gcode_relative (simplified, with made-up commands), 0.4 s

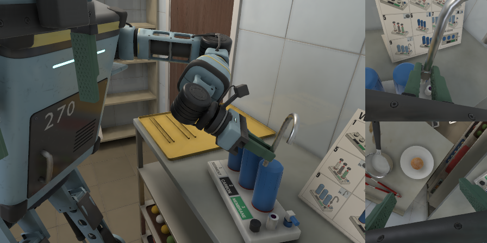R 320 -290 432, 0 0 -100, 0 100 0, 110. L 548 72 217, 87 12 -48, 14 -99 0, 17. Base. Camera 500 -466 536, -25 86 -44, 95 30 4

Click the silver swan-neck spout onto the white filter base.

T2 G91 G1 X21.3 Y-25.7 Z-31.1 A1.1 B-7.9 C14.1 S8.9
